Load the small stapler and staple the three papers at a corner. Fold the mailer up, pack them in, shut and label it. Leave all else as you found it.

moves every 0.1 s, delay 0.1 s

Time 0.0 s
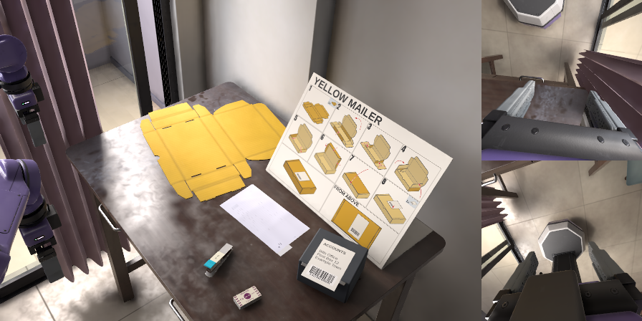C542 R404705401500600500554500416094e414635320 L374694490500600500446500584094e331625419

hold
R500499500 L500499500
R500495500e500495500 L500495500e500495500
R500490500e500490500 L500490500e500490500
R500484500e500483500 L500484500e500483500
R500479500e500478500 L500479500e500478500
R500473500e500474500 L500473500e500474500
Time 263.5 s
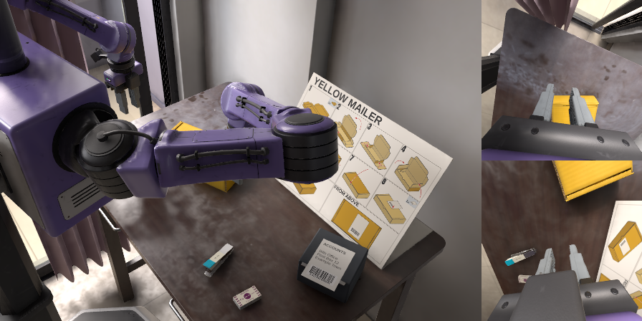C542 R503708458500600500570500572030e521621379 L427708531500600500569500572030e352621546

B486501461
B492500479
L500502503
R500500504 L499502504
hold
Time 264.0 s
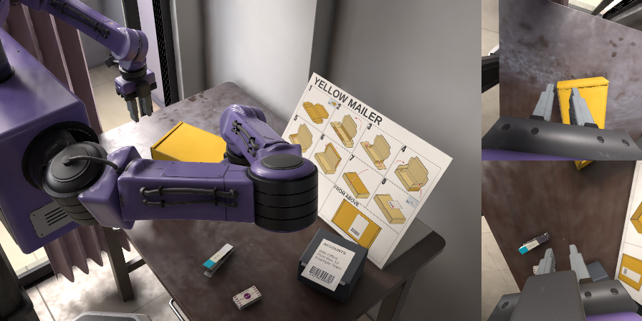C542 R502707443500600501576500565030e515621367 L434707523500600501576500565030e360621546

hold
hold
hold
hold
R521500492507498496500
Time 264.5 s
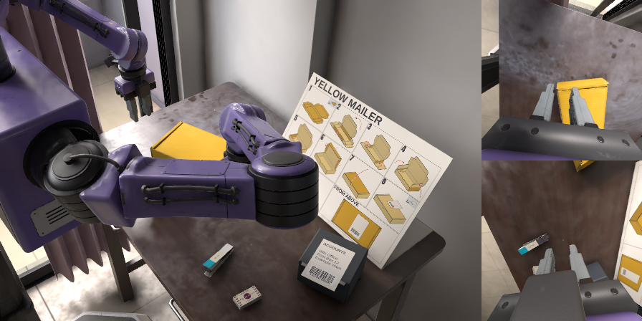C542 R502707444500600500576500565030e515621367 L433707523500600501576500565030e359621546

R541499482514496491500
R553499470521494485500
R551499463525493482500
R544499460527492480500
R538498458527492478500
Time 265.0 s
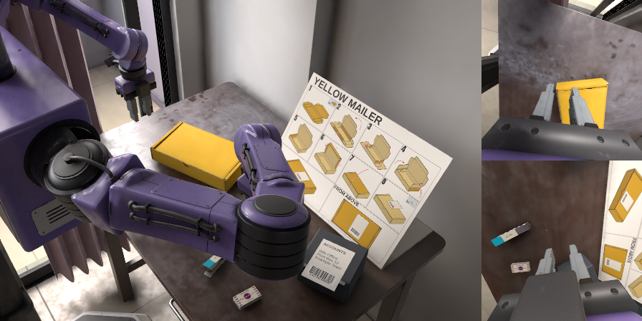C542 R519707435515596524569473567030e503629338 L434707523500600500576500565030e359621546

R533498455527492477500
R530498451527493477500e412523436
R528499448526493477500e417512452
R525499448525494477500e436494469
R519499456520496481500e462481483
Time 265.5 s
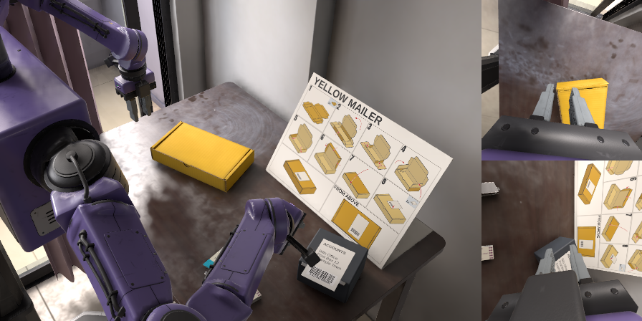C542 R531707416537571560547430554030e470637313 L433707524500600500576500565030e359621546

R514499465514499485500e490464495 Le501500500
R509500473510500489500e511457504
R506501478508500491500e516463507
R502502481508499493500e512475506
R501501481508499493500
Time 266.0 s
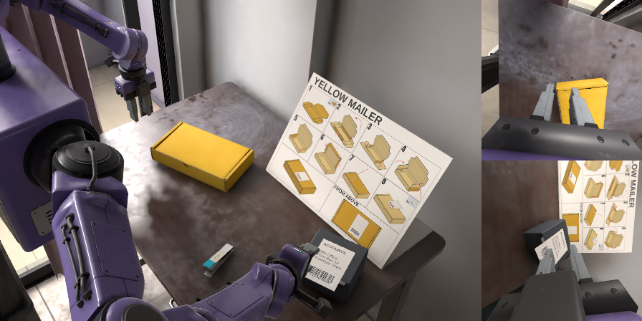C542 R536707403547552572531415542030e470625313 L434707524500600500576500565030e359621546

R500506479507499493500
R499525476507499494500
R499540475506499495500
R499537481
hold
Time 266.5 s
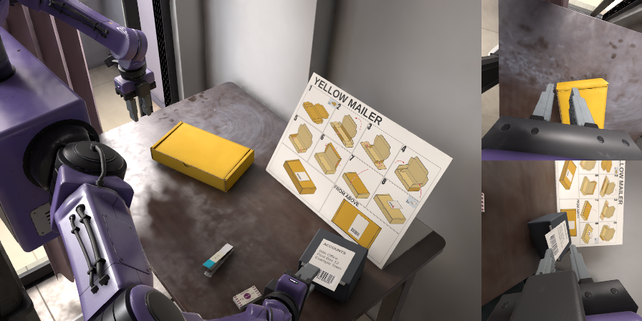C542 R536715393550539578521408532030e476626315 L433707524500600500576500565030e359621546

R500507497500500499500
hold
hold
R501500501
R505502505
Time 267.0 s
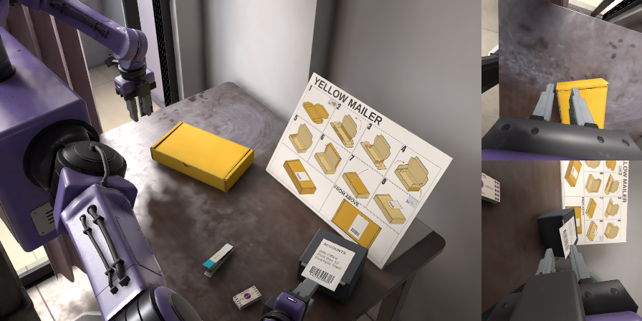C542 R536718391550538578520407532030e477627316 L433707524500600500576500565030e359621546

R509504511
R511505515
R512505517
R511504518
R511503517
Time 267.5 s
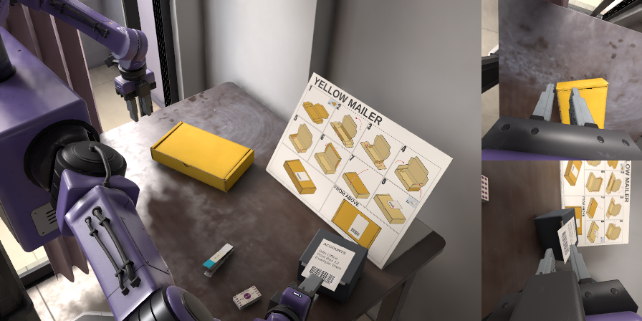C542 R540720396550537578520407532030e482630319 L433707524500600500576500565030e359621546

R507502512
R504501507
hold
hold
R500500500500499500500
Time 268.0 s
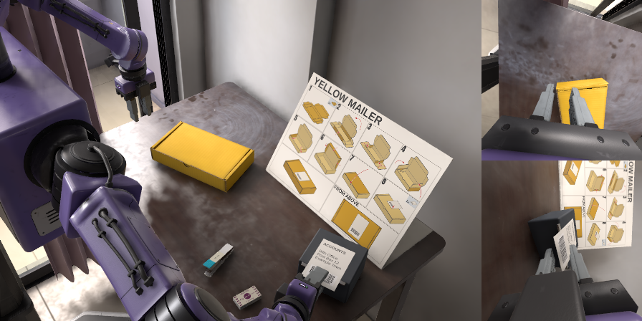C542 R542721400550538578520407532030e484631320 L434707524500600500576500565030e359621546

R500500500500499500470
hold
hold
hold
hold
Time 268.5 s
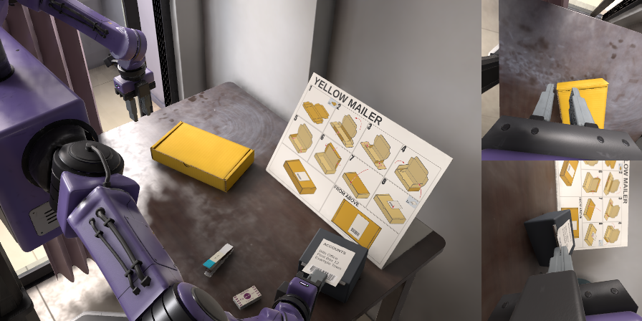C542 R542719400550535579519406530000e484631320 L433707524500600500576499565030e359621546

hold
hold
hold
R499504499
R499501498
R499498498
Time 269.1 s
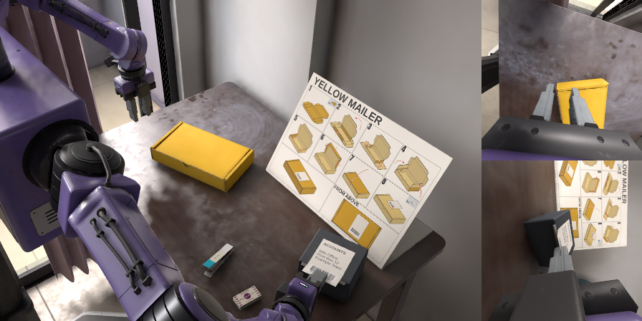C542 R542719400550535579519406530000e484631320 L433707524500600500576500565030e359621546

R499494498
R499483499
R499473500
R500466501
R503463504
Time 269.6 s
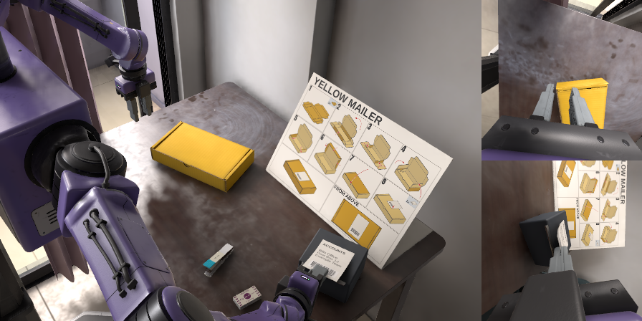C542 R542713400550538578520407532000e480629317 L434707524500600500576500565030e359621546

R506464509
R508467512
R506477510
R503488506
R501496502
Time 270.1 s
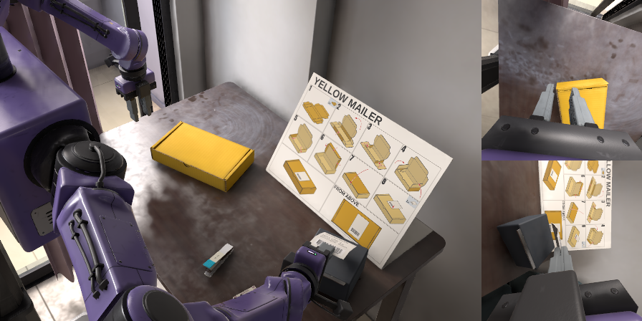C542 R545700404549538578520407532000e474624314 L433707524500600500576500565030e359621546

hold
hold
hold
R493500518 L517500502498495498488
R486501536500501500500e503523500 L535501504497491496478
